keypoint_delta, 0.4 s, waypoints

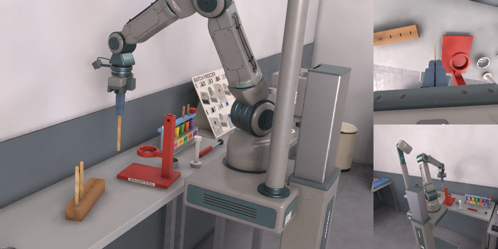R -188 444 1529, -1 100 0, 24 0 97, 1. Base. Camera 701, 2 30 95, 100 -7 0

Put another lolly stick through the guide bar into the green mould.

R558487631502501504502501495 B500500500
